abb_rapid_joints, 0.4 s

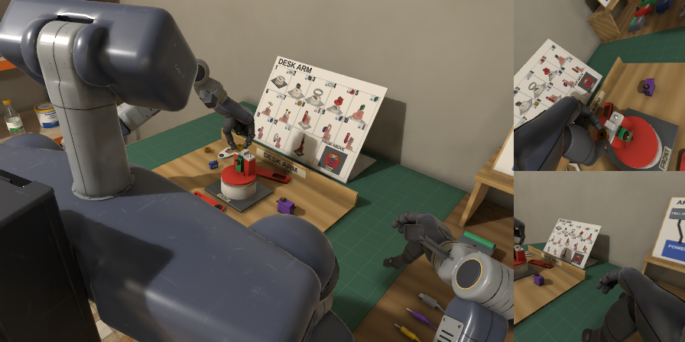R joints 107 51 -57 118 97 -76 6, 383 -329 150, 29 53 -80, 94 -3 33, 68, tips 15 5 124, 24 89 125, 6 88 125, -10 40 66, -22 39 59. L joints 31 82 -57 74 81 -83 -14, 588 116 145, -1 1 -100, -63 77 1, 6, tips 16 -33 124, 16 -63 125, 6 -44 65, -10 -40 59, -22 -40 53. Torso joints 462. Base. Camera -221 -310 657, 76 35 -55, 43 -90 3
T_ROB_R: MoveAbsJ [106.6,51.4,-57.1,118.3,96.7,-76.4,6.4], vmax, fine, tool0;
T_ROB_R: g_MoveTo 67.9;
T_ROB_R: Set_thumb [15.2,5.3,124.0];
T_ROB_R: Set_index [24.2,88.5,125.5];
T_ROB_R: Set_middle [6.3,88.0,125.2];
T_ROB_R: Set_ring [-9.9,40.2,66.0];
T_ROB_R: Set_little [-21.6,39.3,59.2];
T_ROB_L: MoveAbsJ [31.4,82.1,-57.4,73.6,80.6,-82.8,-13.7], vmax, fine, tool0;
T_ROB_L: g_MoveTo 5.6;
T_ROB_L: Set_thumb [15.8,-32.9,124.0];
T_ROB_L: Set_index [15.6,-63.1,124.6];
T_ROB_L: Set_middle [6.5,-43.8,65.2];
T_ROB_L: Set_ring [-9.9,-40.5,58.7];
T_ROB_L: Set_little [-21.7,-40.0,53.4];
Set_torso [461.7];
Set_base [0.0,0.0,0.0];

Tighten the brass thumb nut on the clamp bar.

T_ROB_R: MoveAbsJ [106.6,51.4,-57.1,118.2,96.6,-76.4,6.4], vmax, fine, tool0;
T_ROB_R: g_MoveTo 68.2;
T_ROB_R: Set_thumb [15.4,5.5,124.0];
T_ROB_R: Set_index [24.2,88.7,125.5];
T_ROB_R: Set_middle [6.3,87.9,125.2];
T_ROB_R: Set_ring [-9.9,40.3,66.0];
T_ROB_R: Set_little [-21.2,39.1,58.6];
T_ROB_L: MoveAbsJ [31.5,84.8,-63.6,84.5,62.7,-84.2,28.9], vmax, fine, tool0;
T_ROB_L: g_MoveTo 7.1;
T_ROB_L: Set_thumb [14.6,-32.1,124.1];
T_ROB_L: Set_index [15.6,-65.1,124.6];
T_ROB_L: Set_middle [6.5,-43.9,66.7];
T_ROB_L: Set_ring [-10.0,-40.6,59.7];
T_ROB_L: Set_little [-21.5,-40.0,54.6];
